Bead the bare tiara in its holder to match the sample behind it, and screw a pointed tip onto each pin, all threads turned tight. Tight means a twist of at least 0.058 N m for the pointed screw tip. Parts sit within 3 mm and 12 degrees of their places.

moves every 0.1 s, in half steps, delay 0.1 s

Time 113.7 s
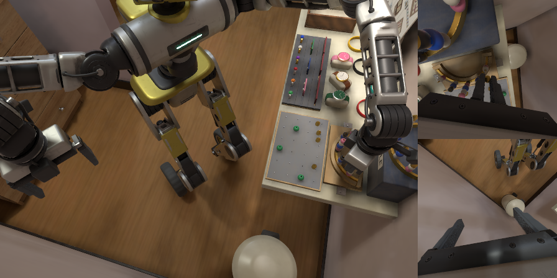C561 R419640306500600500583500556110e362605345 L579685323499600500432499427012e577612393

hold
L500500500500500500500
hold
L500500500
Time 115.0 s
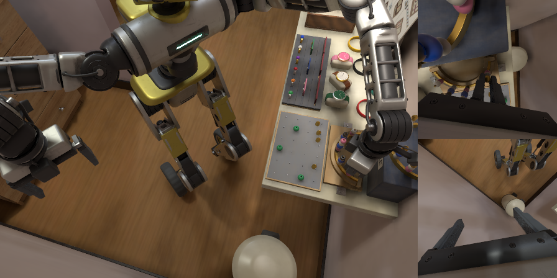C561 R419640306500600500583500556110e362605345 L581690323500600500434500425012e577615392

L500502500500588500500
L500500500498608499500
L500500500498612499500
L500500500500614500500
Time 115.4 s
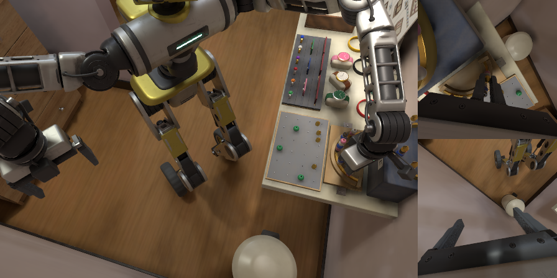C561 R419640305500600500583500556110e362605345 L581691323500600500405500469012e578617393

L500500500500614500500e503508499
L500500500500614500500
L500500500500614500500
L500500500500614500500
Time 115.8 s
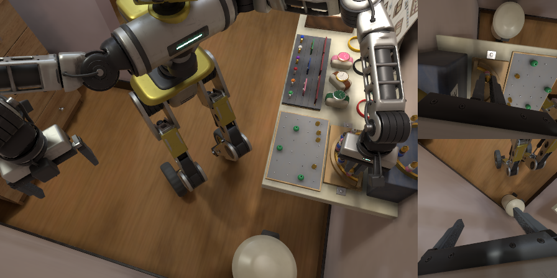C561 R419640306500600500583500556110e362605345 L581691323500600500413500549012e579619393

L500500500500614500500
L500500500500614500500
L502500501500612500500e502506501
L500500500500614500500
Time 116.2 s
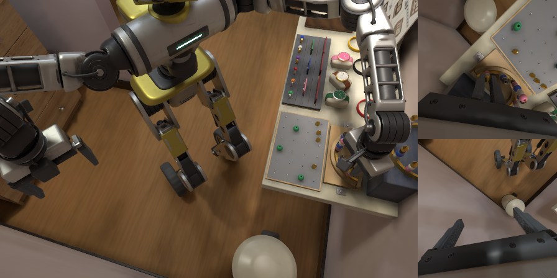C561 R419640306500600500583500556110e362605345 L581691323500600500478500598012e580622394

L500500500500614500500
L500500500500614500500
L500500500500614500500e501504498
L500500500500614500500
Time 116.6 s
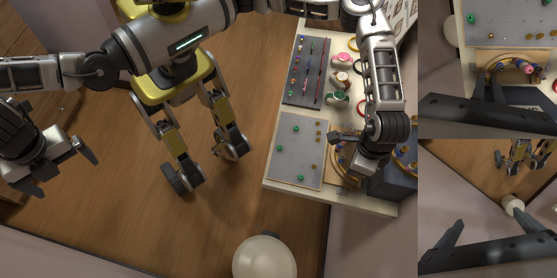C561 R419640306500600500583500556110e362605345 L581691323500600500566500575012e580624394

L500500500500606500500
L500500500500568500500
hold
hold
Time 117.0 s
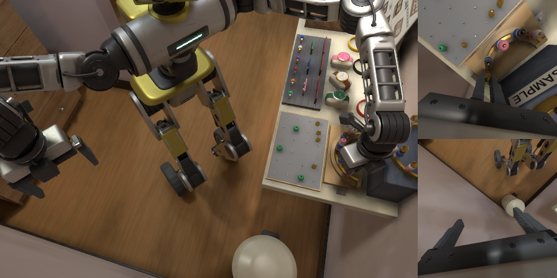C561 R419640306500600500583500556110e362605345 L581691323500600500597500524012e581625394

hold
L500500500500500500510
L500500500500502500507
hold
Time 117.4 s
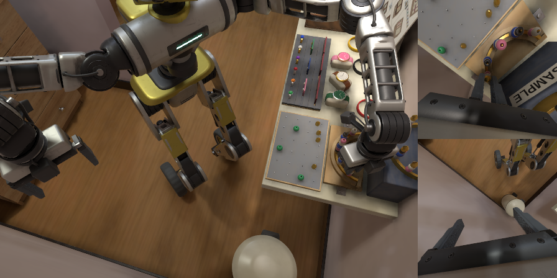C561 R419640306500600500583500556110e362605345 L581691323500600500597500523022e581625394

hold
L500500500500474500500
L500500500500430500500
L500500500498398499500e498486499
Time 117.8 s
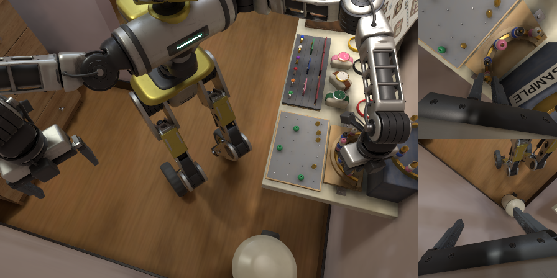C561 R419640306500600500583500556110e362605345 L581691323500600500596500529019e581625394

L500500500498388499500
L500500500500386500500
L498500499499386502500
L500500500500386500500
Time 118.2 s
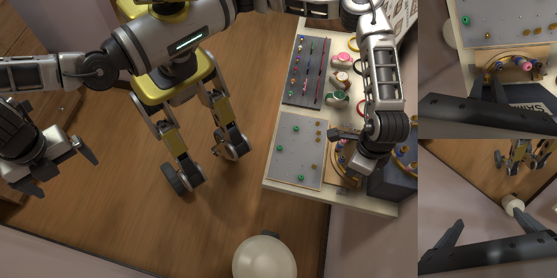C561 R419640306500600500583500556110e362605345 L581691323500600500547500588019e580623394

L500500500500386500500
L500500500500386500500
L500500500500386500500e496486500
L500500500500386500500
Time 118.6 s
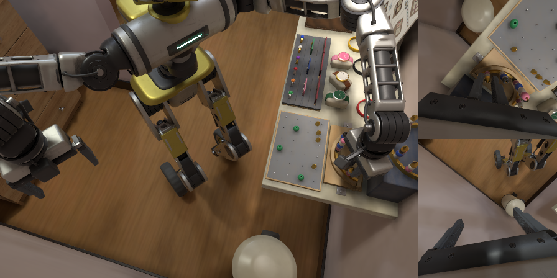C561 R419640306500600500583500556110e362605345 L581691323500600500466500594019e580622394

L500498500500386500500
L500500500500386500500
L500500500500386500500
L500500500500386500500e494484500
